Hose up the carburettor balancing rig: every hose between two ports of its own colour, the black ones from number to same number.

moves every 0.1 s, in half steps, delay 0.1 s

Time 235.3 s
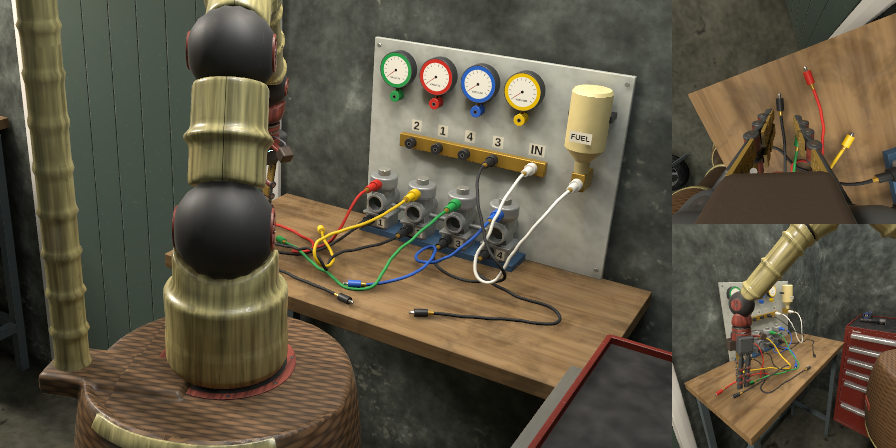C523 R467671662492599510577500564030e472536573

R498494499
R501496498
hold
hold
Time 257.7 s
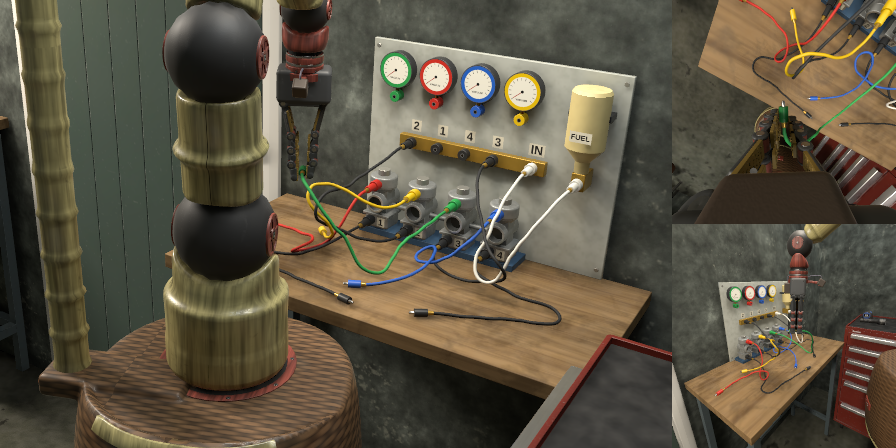C523 R493624612500600504600500495013e475505520

R551402584502534499500
R555418593503534497500
R564444603504532499500
R568468611504530499500
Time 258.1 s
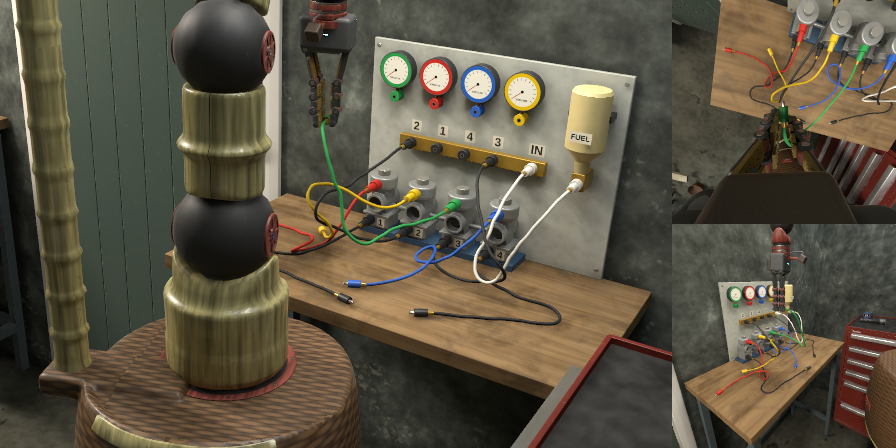C523 R503606629501600505596500472013e478505527

R573498615504528499500
R573516615503526497500
R572524610503524497500
R565522601505520497500
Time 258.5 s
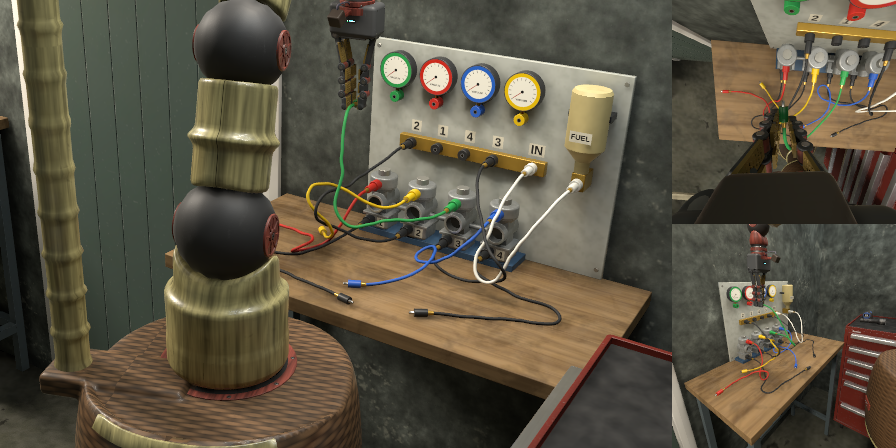C523 R517607652502600505589500455013e486513547

R554516583506512498500
R543510563504506499500
R532502543
R523500531
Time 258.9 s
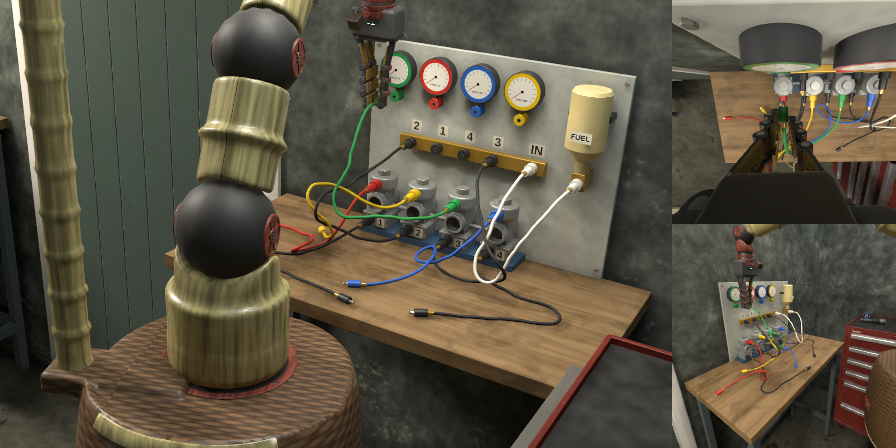C523 R527610668503600506585501448013e492524562

R513498519
R509498512
R505496505
R502498501
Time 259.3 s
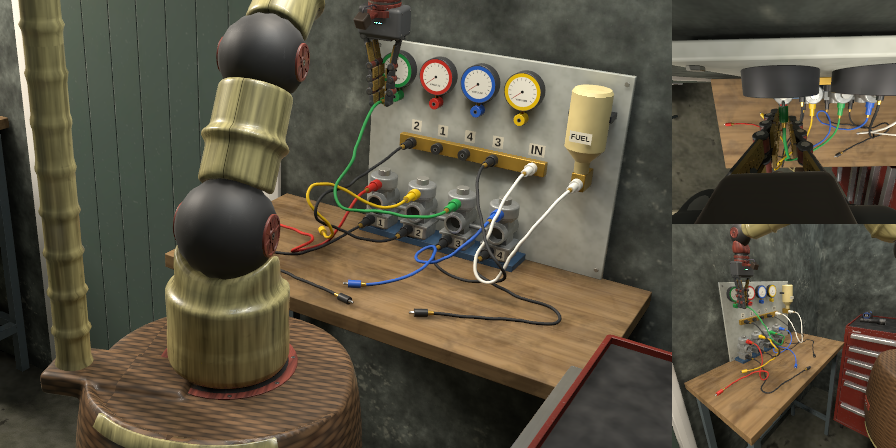C523 R530610672504600507585500448013e494528567

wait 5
R499496496
hold
hold
hold
R503496503500502500500
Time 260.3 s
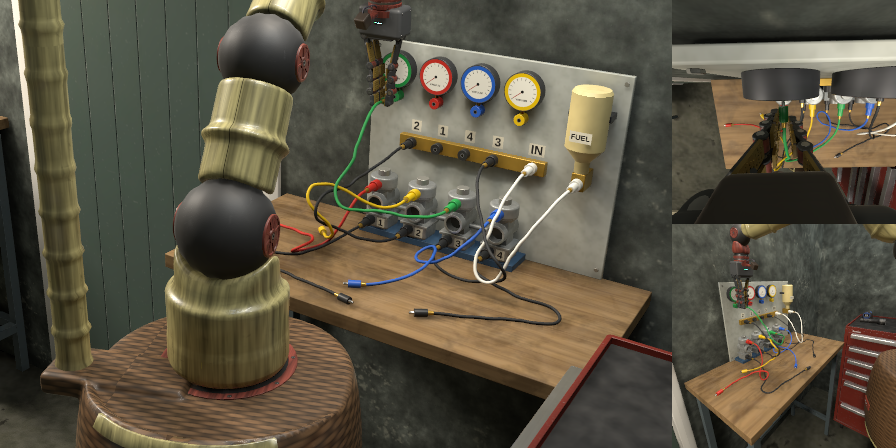C523 R530610672504600507585500448013e495528567

R504496509500504500500
R508496514
R510498514
R512496513503500497500
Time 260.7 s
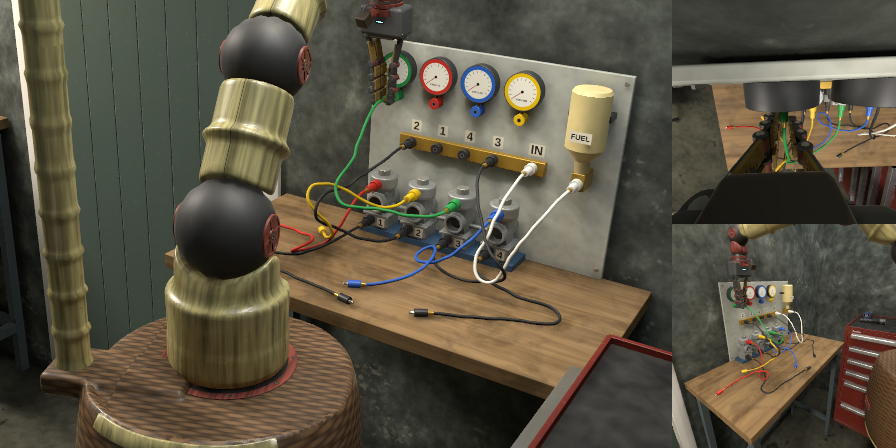C523 R531610675504600507584500446013e495530570

R512494513505500497500
R513492519507500496500
R517492525507500496500
R519492526
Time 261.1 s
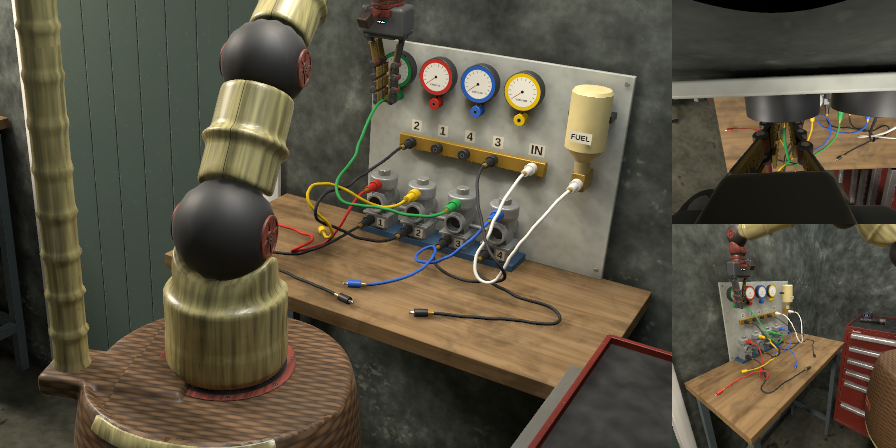C523 R532610676504600507584500446013e496532572

R520492528509500496500
R520492528
hold
hold
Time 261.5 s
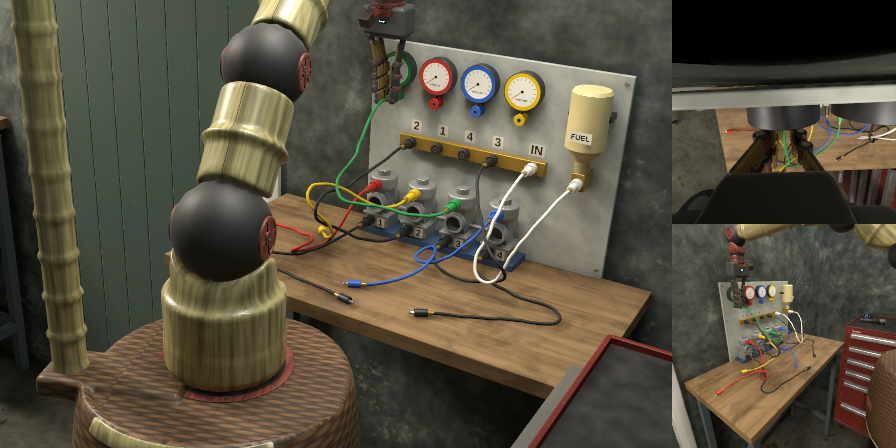C523 R532610677505600507584500446013e497535574

hold
R509492510506500498500
R504494501502500499500
R501494496501500502500
R497496490501500502500
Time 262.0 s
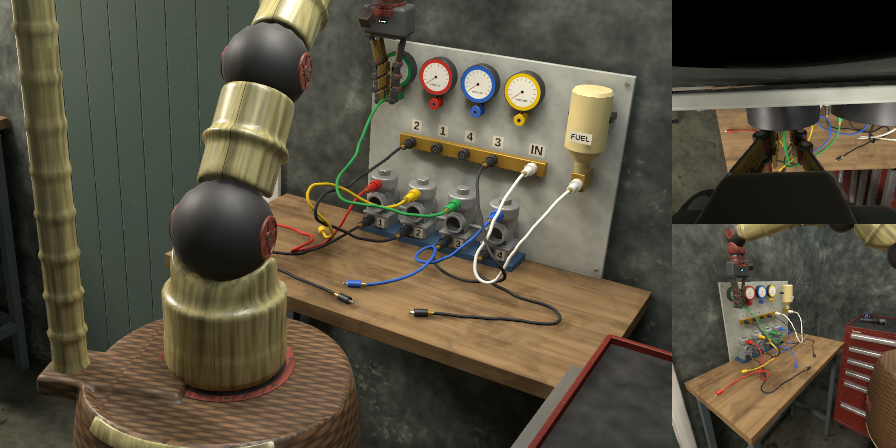C523 R532610677504600506584500446013e497535574

R497496490
R497496490500500500500
hold
hold
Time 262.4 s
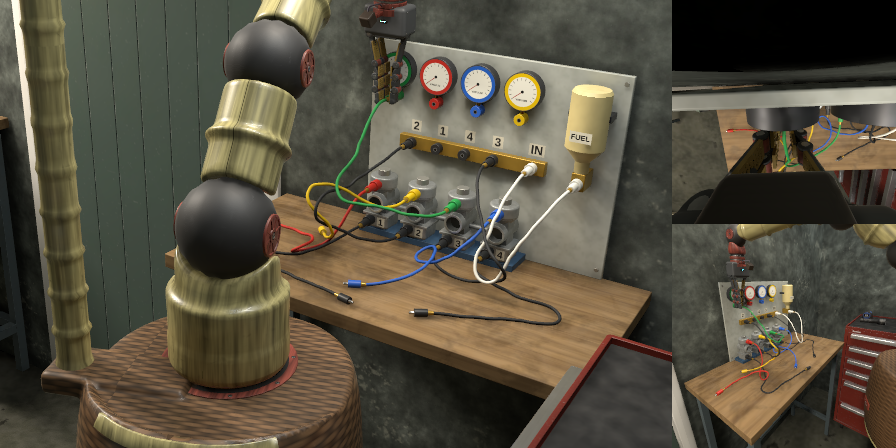C523 R532610677504600507584501446013e497533572

R498494494500500500500
hold
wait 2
R498494492500500500513
hold
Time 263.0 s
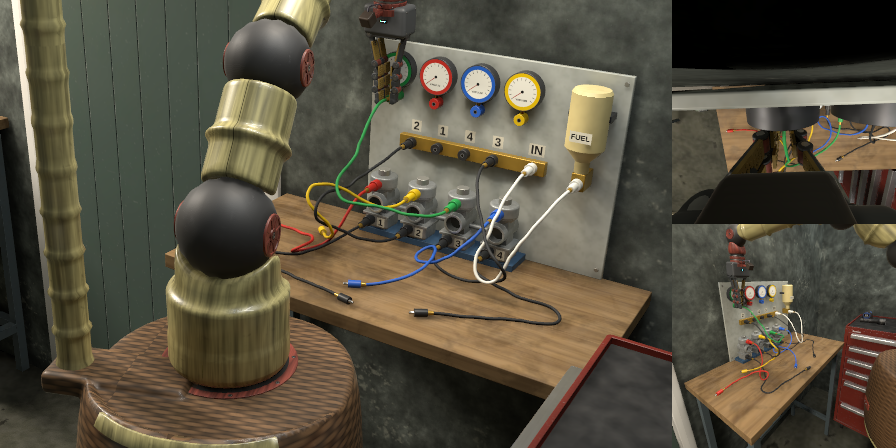C523 R532610677504600507584501446013e496532572

hold
hold
hold
hold
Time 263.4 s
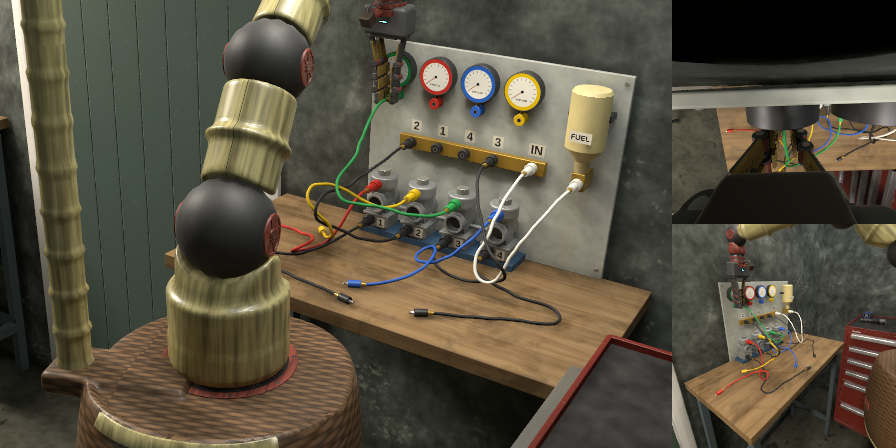C523 R532610677504600507584501446016e496532571

R500498500
hold
R499498498
R494478483498500501500
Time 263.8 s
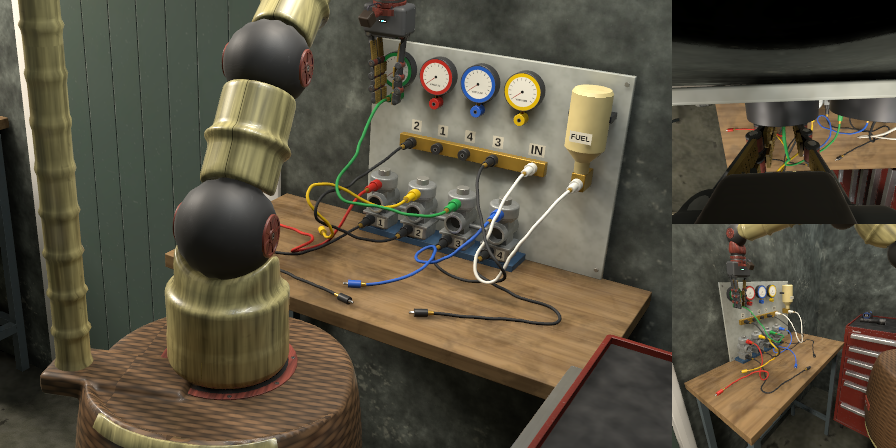C523 R532610677504600507584501446026e497532572

R489456466
R485442434500510500500
R485450401502524499504
R483472376501540498500
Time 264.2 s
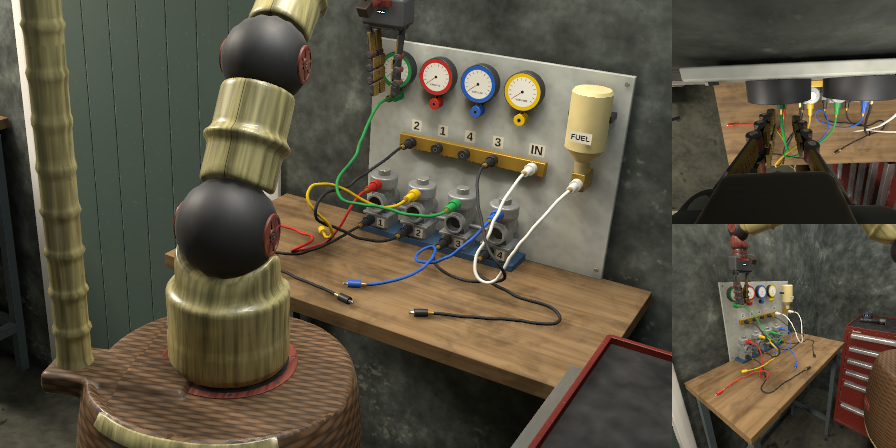C523 R530604671504600506583500445026e495527566

R480500365501552498500
R472530367499560498500
R467548372499566498500
R462560376499572498500
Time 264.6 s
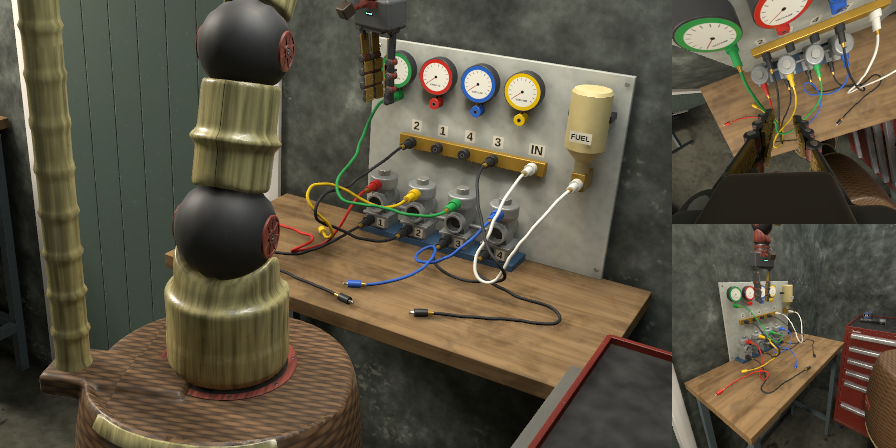C523 R526603646507600506561501420030e488512544

R458566379499574498500
R459568381499576498500
R458570385499578496500
R461582397499576496500
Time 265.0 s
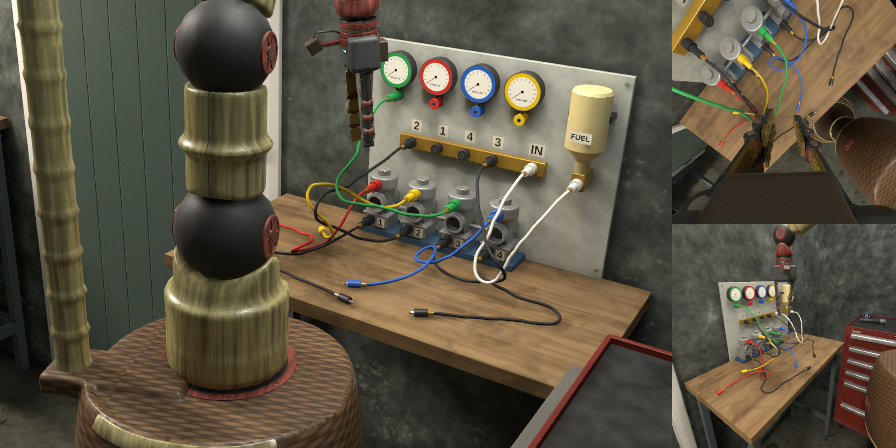C523 R518617622511599503514501401030e481506528

R460598411497574497500
R465618437498570499500
R470628462498566499500
R475628482498556499500
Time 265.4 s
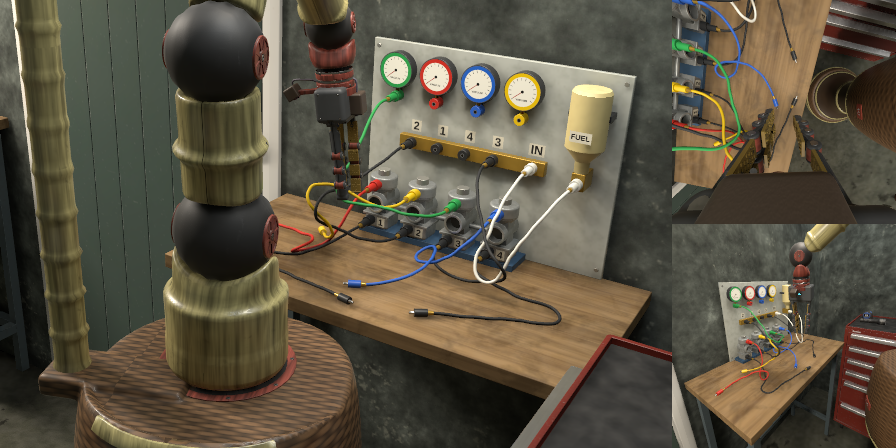C523 R510636604513599496464500407030e479507524

R479620491499546498500
R486600493501532498500
R496578491502520499500
R502550491502510501500
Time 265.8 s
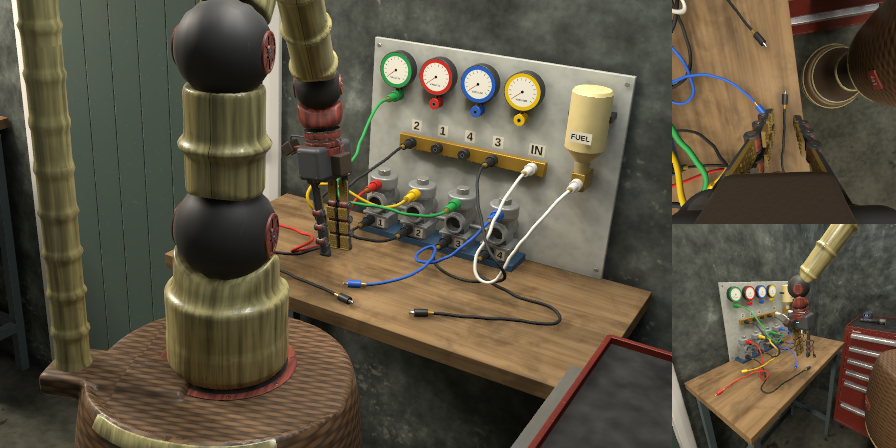C523 R505661602512599490435500424030e481516539

R508530490
R508514492
R507508494
hold
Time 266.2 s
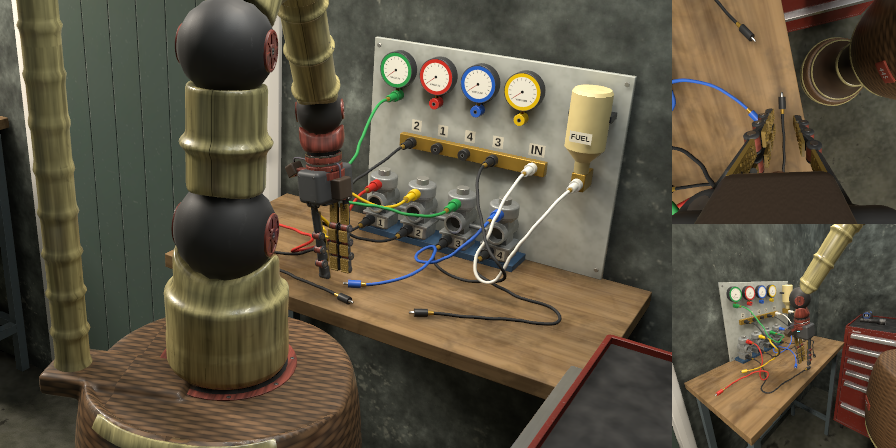C523 R506669600511599490432500427030e483519543

hold
hold
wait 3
R502498499
hold
